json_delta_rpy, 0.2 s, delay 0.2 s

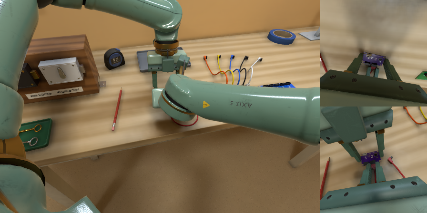R 524 269 16, 51 50 -70, 70 -72 0, 13. L 549 303 14, -18 -18 -97, 70 -71 0, 59. Camera 217 51 383, 52 44 -73, 64 -77 0

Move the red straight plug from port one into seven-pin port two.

{"right": {"position": {"x": 2.4, "y": 2.7, "z": 2.0}, "rotation": {"roll": -2.3, "pitch": 2.2, "yaw": -0.1}, "grip": 0.00}, "left": {"position": {"x": -2.4, "y": -2.5, "z": -0.6}, "rotation": {"roll": -1.0, "pitch": 0.8, "yaw": 0.1}, "grip": 0.45}}
